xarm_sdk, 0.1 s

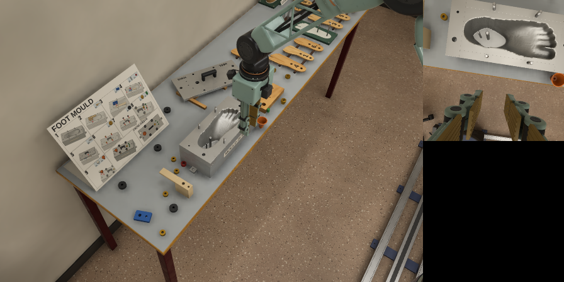R 805 -168 236, -2 -1 -100, 1 -100 1, 41. Base. Camera 427 577 1187, 36 -50 -79, -81 -59 1
arm.set_servo_cartesian([805.2, -167.8, 235.9, 179.5, 1.0, 0.7])
arm.set_gripper_position(197)
base.move(0.0, 0.0, 0.0)

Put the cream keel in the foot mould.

arm.set_servo_cartesian([837.6, -124.2, 219.9, 180.1, 0.2, 1.2])
